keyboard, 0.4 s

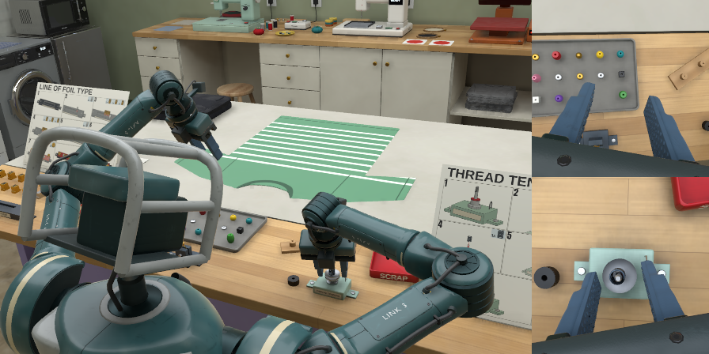R 104 708 993, 13 92 38, 97 -4 -22, 41. L -167 506 1221, 32 88 36, 75 0 -66, 50. Base. Camera 764, -2 43 90, 100 6 0

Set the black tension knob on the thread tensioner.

R> a11 r38 w5 k4 j2 z2
